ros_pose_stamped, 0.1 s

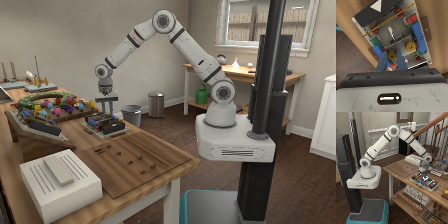R 628 -44 59, 0 0 -100, 93 37 0, 23. Base. Camera 257 1040 459, 5 -94 -33, -100 -6 0
pose: {position: {x: 0.6281, y: -0.0443, z: 0.0585}, orientation: {x: -0.563, y: -0.826, z: 0.000, w: 0.002}}
gripper: {position: 0.0227}
base: {forward: 0.0000, left: 0.0000, turn_left: 0.000}

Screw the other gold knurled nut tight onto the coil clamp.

pose: {position: {x: 0.6281, y: -0.0443, z: 0.0583}, orientation: {x: -0.767, y: -0.642, z: -0.001, w: 0.002}}
gripper: {position: 0.0000}
base: {forward: 0.0002, left: 0.0000, turn_left: 0.000}
